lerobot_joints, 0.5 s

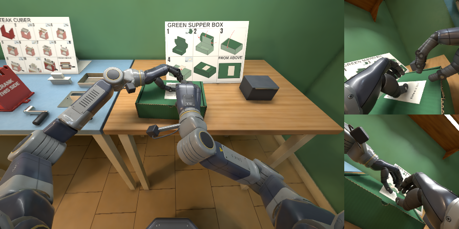R joints 17 46 -69 123 -30 -83 55, 513 -27 971, 81 6 -58, 58 1 81, 18, tips 15 31 124, 21 63 125, 4 63 125, -12 64 122, -28 66 109. L joints 32 72 -66 73 128 -45 -46, 590 -20 964, 9 -74 -67, -38 59 -71, 27, tips 15 -27 124, 21 -69 125, 4 -69 125, -13 -70 122, -27 -72 109. Torso joints 407. Base. Head 0 45. Camera 114 1 1271, 71 0 -71, 0 -100 0
{"right_j1.pos": 17.5, "right_j2.pos": 46.1, "right_j3.pos": -69.2, "right_j4.pos": 122.6, "right_j5.pos": -30.3, "right_j6.pos": -83.3, "right_j7.pos": 55.5, "right_grip.pos": 18, "right_thumb_x.pos": 15.1, "right_thumb_y.pos": 30.6, "right_thumb_z.pos": 124.1, "right_index_x.pos": 21.1, "right_index_y.pos": 63.2, "right_index_z.pos": 125.3, "right_middle_x.pos": 4.3, "right_middle_y.pos": 63.1, "right_middle_z.pos": 125.4, "right_ring_x.pos": -12.3, "right_ring_y.pos": 63.9, "right_ring_z.pos": 121.6, "right_little_x.pos": -27.6, "right_little_y.pos": 65.9, "right_little_z.pos": 108.9, "left_j1.pos": 32.1, "left_j2.pos": 72.2, "left_j3.pos": -66.0, "left_j4.pos": 72.8, "left_j5.pos": 128.3, "left_j6.pos": -44.6, "left_j7.pos": -46.5, "left_grip.pos": 28, "left_thumb_x.pos": 15.4, "left_thumb_y.pos": -27.2, "left_thumb_z.pos": 123.5, "left_index_x.pos": 21.0, "left_index_y.pos": -69.1, "left_index_z.pos": 125.4, "left_middle_x.pos": 4.1, "left_middle_y.pos": -69.1, "left_middle_z.pos": 124.9, "left_ring_x.pos": -12.8, "left_ring_y.pos": -69.5, "left_ring_z.pos": 121.5, "left_little_x.pos": -27.2, "left_little_y.pos": -72.4, "left_little_z.pos": 109.4, "t1.pos": 406.8, "forward.pos": 0.0, "left.pos": 0.0, "turn_left.pos": 0.0, "pan.pos": 0.0, "tilt.pos": 45.0}

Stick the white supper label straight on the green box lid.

{"right_j1.pos": 27.0, "right_j2.pos": 47.0, "right_j3.pos": -63.5, "right_j4.pos": 126.9, "right_j5.pos": -10.8, "right_j6.pos": -81.3, "right_j7.pos": 45.4, "right_grip.pos": 19, "right_thumb_x.pos": 15.0, "right_thumb_y.pos": 30.5, "right_thumb_z.pos": 124.1, "right_index_x.pos": 21.2, "right_index_y.pos": 63.2, "right_index_z.pos": 125.3, "right_middle_x.pos": 4.3, "right_middle_y.pos": 63.2, "right_middle_z.pos": 125.4, "right_ring_x.pos": -12.3, "right_ring_y.pos": 63.5, "right_ring_z.pos": 121.6, "right_little_x.pos": -27.7, "right_little_y.pos": 65.2, "right_little_z.pos": 109.5, "left_j1.pos": 32.0, "left_j2.pos": 71.9, "left_j3.pos": -66.2, "left_j4.pos": 72.5, "left_j5.pos": 128.1, "left_j6.pos": -44.8, "left_j7.pos": -46.8, "left_grip.pos": 47, "left_thumb_x.pos": 13.0, "left_thumb_y.pos": -8.7, "left_thumb_z.pos": 125.0, "left_index_x.pos": 20.9, "left_index_y.pos": -69.4, "left_index_z.pos": 125.0, "left_middle_x.pos": 4.1, "left_middle_y.pos": -70.1, "left_middle_z.pos": 125.1, "left_ring_x.pos": -12.8, "left_ring_y.pos": -69.5, "left_ring_z.pos": 121.6, "left_little_x.pos": -27.2, "left_little_y.pos": -72.2, "left_little_z.pos": 109.4, "t1.pos": 406.4, "forward.pos": -0.1, "left.pos": -0.2, "turn_left.pos": 0.0, "pan.pos": 0.0, "tilt.pos": 45.0}
